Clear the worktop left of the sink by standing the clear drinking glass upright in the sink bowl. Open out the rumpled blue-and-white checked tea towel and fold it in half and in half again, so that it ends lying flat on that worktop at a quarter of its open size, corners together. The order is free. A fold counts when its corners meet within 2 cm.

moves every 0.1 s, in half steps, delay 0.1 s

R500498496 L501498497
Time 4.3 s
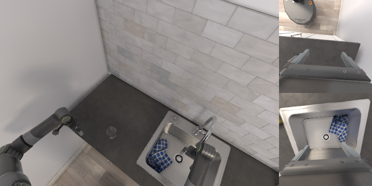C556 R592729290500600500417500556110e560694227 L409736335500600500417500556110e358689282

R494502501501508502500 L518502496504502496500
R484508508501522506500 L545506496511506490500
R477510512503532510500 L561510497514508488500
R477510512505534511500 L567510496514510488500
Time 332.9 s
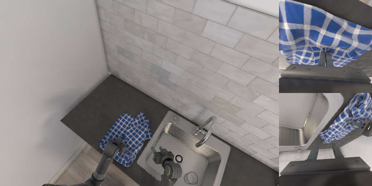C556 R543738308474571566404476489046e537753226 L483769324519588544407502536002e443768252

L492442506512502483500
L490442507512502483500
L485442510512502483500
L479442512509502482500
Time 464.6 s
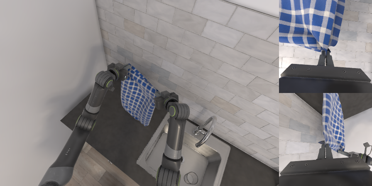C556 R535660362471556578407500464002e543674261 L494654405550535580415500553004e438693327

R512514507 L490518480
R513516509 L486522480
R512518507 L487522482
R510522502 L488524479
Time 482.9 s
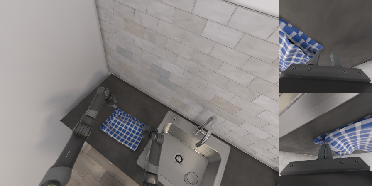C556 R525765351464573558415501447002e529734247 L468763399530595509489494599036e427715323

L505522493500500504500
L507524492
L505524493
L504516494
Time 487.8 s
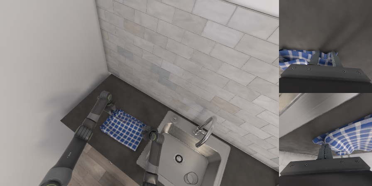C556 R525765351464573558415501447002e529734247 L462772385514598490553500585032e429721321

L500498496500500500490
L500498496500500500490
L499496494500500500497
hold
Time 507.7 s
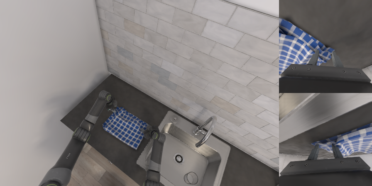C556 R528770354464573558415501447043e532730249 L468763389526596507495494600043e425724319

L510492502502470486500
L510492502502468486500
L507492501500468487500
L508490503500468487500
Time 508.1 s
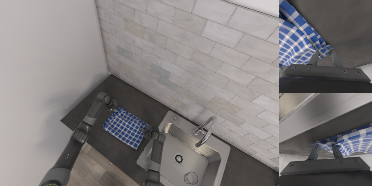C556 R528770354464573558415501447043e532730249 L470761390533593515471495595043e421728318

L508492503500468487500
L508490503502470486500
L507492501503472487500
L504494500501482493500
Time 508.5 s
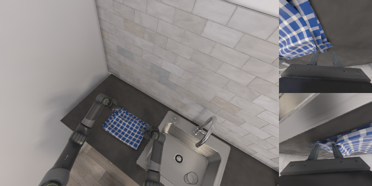C556 R528770354464573558415501447043e532730249 L471760391538589524448499586043e418731316

hold
hold
hold
L524498490498486501478
L547498483497472504460
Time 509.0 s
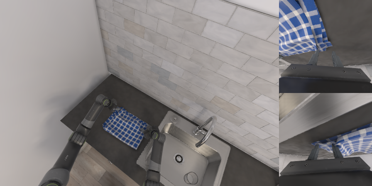C556 R528770354464573558415501447043e532730249 L472760392539588526444500583043e417732315

L557498481498470505460
L552498483499472503460
L530496488498482501500
L508498494498494501472
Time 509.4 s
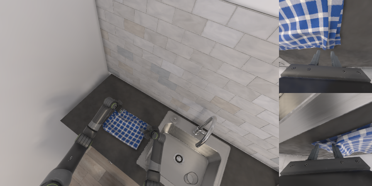C556 R528770354464573558415500447043e532730249 L483760389530590532427500569028e428734313

hold
L501498497
hold
hold
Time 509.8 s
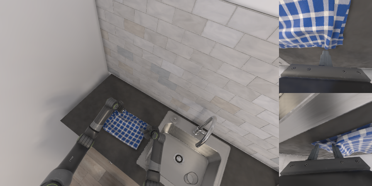C556 R528770354464573558415501447043e532730249 L484760388529590532426500567000e430734312

hold
hold
R499504494 L497500499488494495500
L496504500475488490500
L496504500470484488500
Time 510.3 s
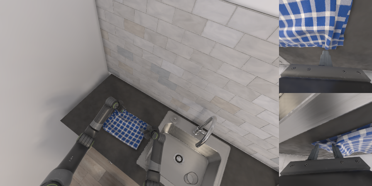C556 R528770354464573558415501447043e532730249 L483760389532592525423510563000e430731315

L497506499470486488500
L499510498480492492500
L499512498491496495500
L502514495497498499500
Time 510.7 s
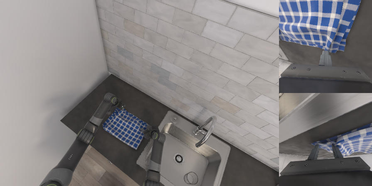C556 R528770354464573558415501447043e532730249 L483763389536592513420524555000e430726317

L507512492
L511510490
L509508491
L508508489
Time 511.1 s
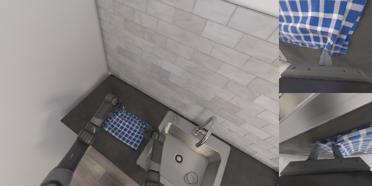C556 R528770354464573558415501447043e532730249 L485765388536592513419524554000e431727317

L508508489
L505504493
L503500496
hold
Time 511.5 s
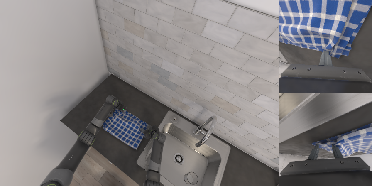C556 R528770354464573558415501447043e532730249 L486767387536592513420524554000e432729316

hold
L499504498
L497510499
L496512500
L494510501
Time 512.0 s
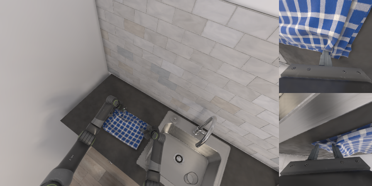C556 R528770354464573558415501447043e532730249 L486769388536592513420524554000e432729316

L490506503
L487502506
L485500510
L483500511
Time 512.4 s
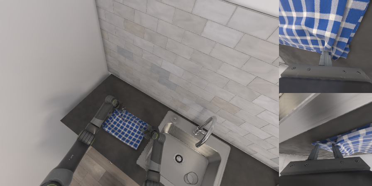C556 R528770354464573559415501447043e532730249 L483770389536592513420524554000e431728316

L483500511
L480500510
L480500510
L483500511
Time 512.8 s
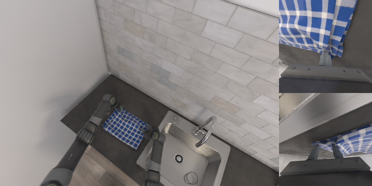C556 R528770354464573559415501447043e532730249 L479770392536592512420524554000e430726318

hold
L497500499
hold
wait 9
L498486496
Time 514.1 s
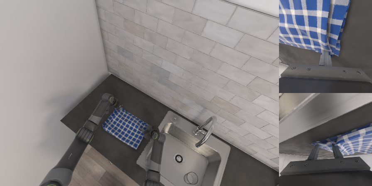C556 R528770354464573558415501447043e532730249 L478770394536592513420524554000e430724319

L500470496
L504468496503504496500
L506474495506510495510
L504482494511518490507
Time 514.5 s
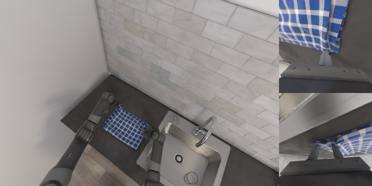C556 R528770354464573558415501447043e532730249 L478766394537592513420525555000e429724319

L506488495515524486509
L506494495516526483500
L506496495516526483508
R499504494 L506496495516526483500
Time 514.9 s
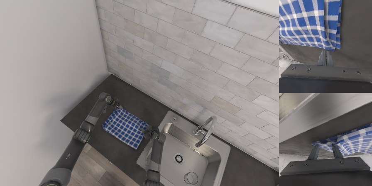C556 R528770354464573558415501447043e532730249 L479763393548586515433525570004e424727318

L506496495516528483507
L506494495517528485500
L505496493517526485503
L508496494516526483500
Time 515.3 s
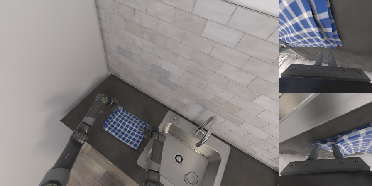C556 R528770354464573558415501447043e532730249 L480763393561578514453522585017e420728317

L508496494516528483504
L508494494516528483500
L508494494517526485503
L506494495517526485500
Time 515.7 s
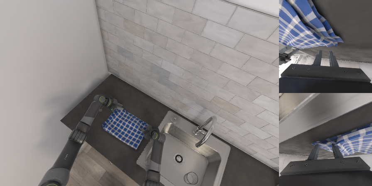C556 R528770354464573558415501447043e532730249 L482762392573568509475515596024e418728317

L505494493516528483504
L505496493515528486500
L508496494515524486500
L507496492509516491500
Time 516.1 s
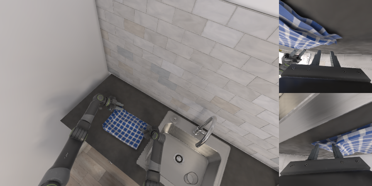C556 R528770354464573558415501447043e532730249 L483762392582558500496505600031e421723320

L502496490504506498500
hold
hold
L499496494
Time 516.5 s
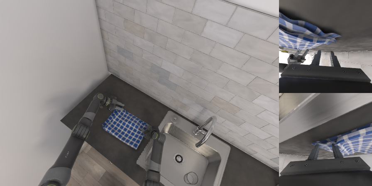C556 R528770354464573558415501447043e532730249 L484762392584555497504500600031e424718322

hold
L494496496500492504505
L481496503497482513500
L470496508497476517509
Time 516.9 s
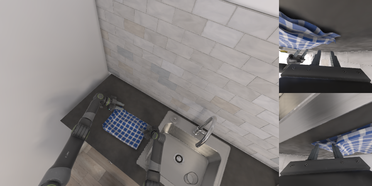C556 R528770354464573558415501447043e532730249 L484762392583556499501501600031e423720321

L470494511497472517500
L470496511495472518513
L470496511496472520500
L470496512496472520504
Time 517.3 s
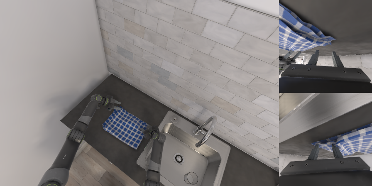C556 R528770354464573558415501447043e532730249 L477761395574567512481503598044e415727318

L470498512496472520500
L472500511497472517505
L474502511496472515500
L478502511495472516506
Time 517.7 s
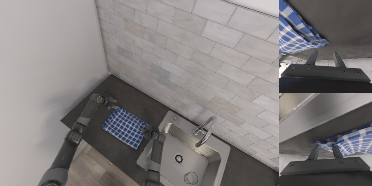C556 R528770354464573558415501447043e532730249 L470761398559577525460501592053e412729316

L483502511494470514500
L484504512495470513506
L484508512495470513500
L485508510495470513506
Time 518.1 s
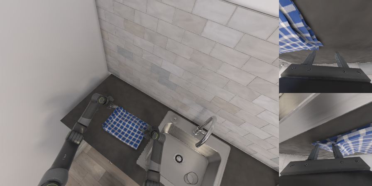C556 R528770354464573558415501447043e532730249 L465763402541584534438499578065e415729316

L485508510495470513500
L486506512495470513506
L485508510493470512500
L487504506495476509500
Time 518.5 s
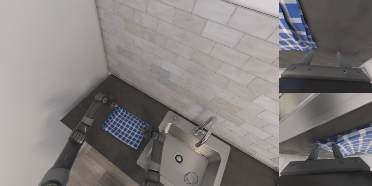C556 R528770354464573558415501447043e532730249 L462765405526589538423495564077e419728317

L494500501
L499498498501498502500
hold
hold
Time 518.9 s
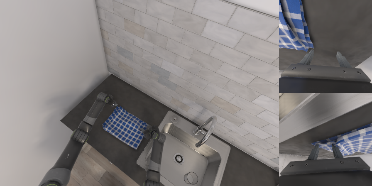C556 R528770354464573558415501447043e532730249 L460766406518590539417493555077e422727318

hold
L500506496
L502516495
L502518495
L502516495
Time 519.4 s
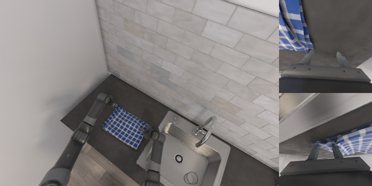C556 R528770354464573558415501447043e532730249 L460768406518590539417493555077e422728317

L500512496
L497508495
L495504489
L491502482
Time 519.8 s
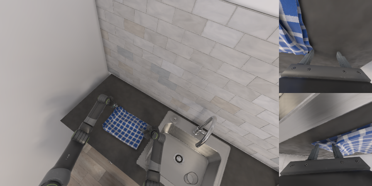C556 R528770354464573558415501447043e532730249 L460771406518590539417493555077e422729317

L488502481
L488502481
L488502479
L488502481
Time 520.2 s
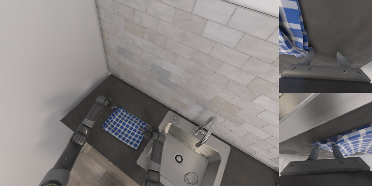C556 R528770354464573559415501447043e532730249 L459771403519590539417493555077e418732315

L492502488
hold
hold
L499500498502508499500
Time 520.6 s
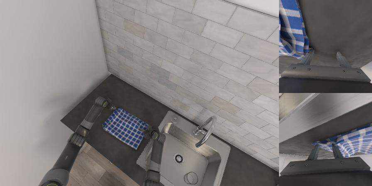C556 R528770354464573559415501447043e532730249 L457771401519590539417494555077e416734313

L503500501507516496500
L503500501511518495500
L503500501510518493500
L505500502508518494500
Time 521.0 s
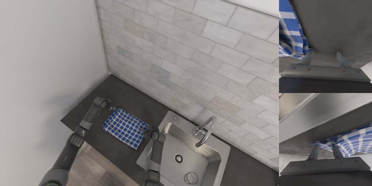C556 R528770354464573558415501447043e532730249 L458770401525588541422493563077e413735313

L505500502508518494500
L505500502508518494500
L505500502507518492500
L505500502509518491500
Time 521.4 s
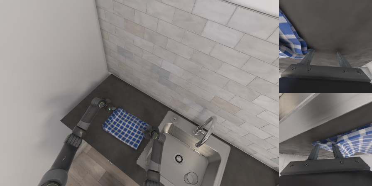C556 R528770354464573559415501447043e532730250 L459770402536584542431493572077e410735312

L504500500509518491500
L504500500507518492500
L505500502507518492500
L506500499507518492500
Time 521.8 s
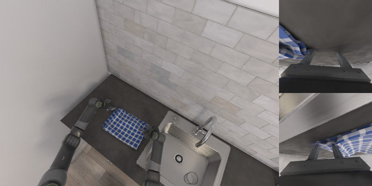C556 R528770354464573559415501447043e532730249 L460770403547578540441494581077e408735312

L506500499506518490500
L506500499506518490500
L506500499506518490500
L506500499506518490500
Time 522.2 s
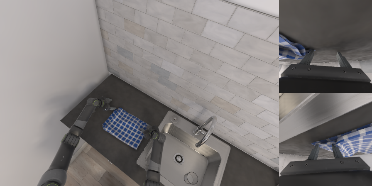C556 R528770354464573558415501447043e532730250 L461770403558572537453494588077e407733313

L506500499505518491500
L506500499505518491500
L506500499505516491500
L505500497504510496500
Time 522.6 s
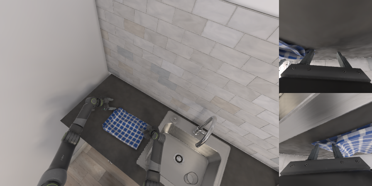C556 R528770354464573559415501447043e532730250 L463770404569566530465494593077e408730315

hold
hold
L497502495497488508500
L496502493495474516500
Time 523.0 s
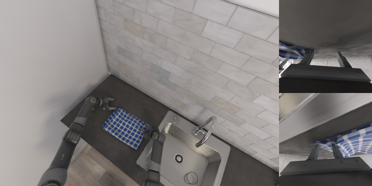C556 R528770354464573558415501447043e532730250 L463770404571565528468494594077e408730316

L496502491494470519500
L496502491492470520500
L496502491491470518500
L497502490490470516500
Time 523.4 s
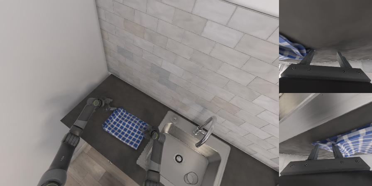C556 R528770354464573558415501447043e532730249 L462770403556574537451494587077e407734313

L497502490490470516500
L497502490488468517500
L496502488487468515500
L496502488487470515500
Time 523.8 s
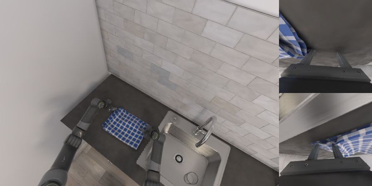C556 R528770354464573558415501447043e532730250 L461770401538583541433494574077e411736312

L496502488487470513500
L499502489487470513500
L501502497491482509500
L506502504
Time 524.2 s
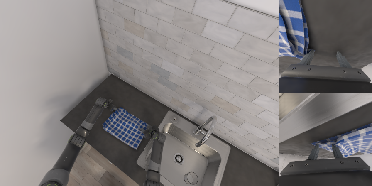C556 R528770354464573558415501447043e532730250 L460771399520590539419493558077e417735313

L506500508
L505500511
L505500511
L505500511
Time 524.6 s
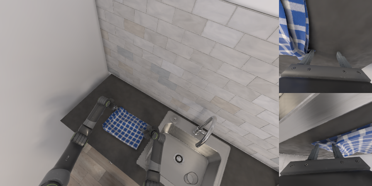C556 R528770354464573559415501447043e532730249 L462771402519591538417494556077e420732315

L505500511
L504500509
L503500505
hold
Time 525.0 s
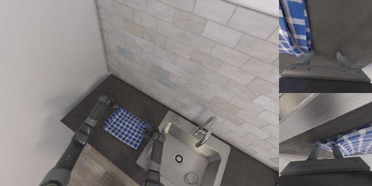C556 R528770354464573558415501447043e532730250 L463771404519591538417494556077e423730316

hold
hold
L498480496
L496462497
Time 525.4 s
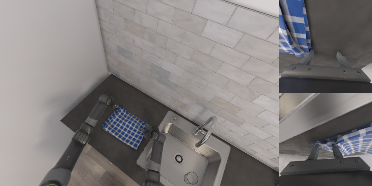C556 R528770354464573558415501447043e532730250 L463770404519591538417494556077e423729316

L496458493501506502500
L500468487498514505500
L504482485497524508500
L504492485497532508500
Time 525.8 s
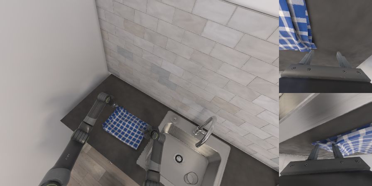C556 R528770354464573558415501447043e532730249 L462763403519591536422492562077e422728317

L503496483497534508500
L502496481495534509500
L502498481495534509500
L502500481495534509500
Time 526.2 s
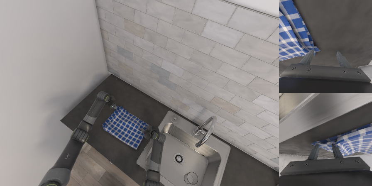C556 R528770354464573558415501447043e532730249 L463763400521594528442489581077e422726318

L502500481496532511500
L504498480497532508503
L504498480497534508500
L501498479495534509500
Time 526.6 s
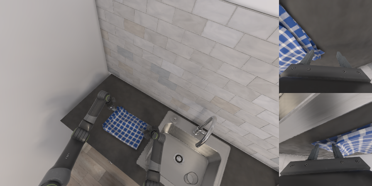C556 R528770354464573558415501447043e532730249 L463763396521596520465488593077e423725319

L501500479495534509500
L502500481496534511500
L502498481496534511500
L502498481495534509500
